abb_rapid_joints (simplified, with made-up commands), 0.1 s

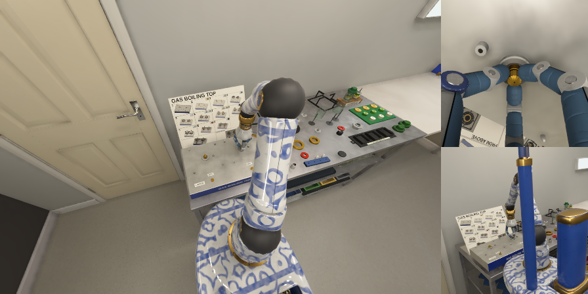R joints 26 29 8 106 -5 45 -116, 485 -150 958, 1 0 -100, -19 98 0, 13, tips 0 -15 145, 13 6 144, -12 7 144. Torso joints 575. Base. Camera 13 128 1595, 61 -19 -77, -31 -95 0
MoveAbsJ [25.6,29.3,7.7,106.0,-5.2,44.8,-115.9], v10, fine, tool0;
g_MoveTo 12.6;
Set_thumb [0.0,-14.9,145.1];
Set_index [12.7,5.9,144.4];
Set_middle [-12.2,6.7,144.5];
Set_torso [575.5];
Set_base [0.0,0.0,0.0];

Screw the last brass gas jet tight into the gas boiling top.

MoveAbsJ [30.9,29.8,14.4,106.0,-9.7,45.2,-138.7], v300, fine, tool0;
g_MoveTo 9.7;
Set_thumb [0.0,-14.4,144.8];
Set_index [11.2,5.0,143.6];
Set_middle [-10.4,6.8,143.8];
Set_base [0.0,-0.1,0.0];
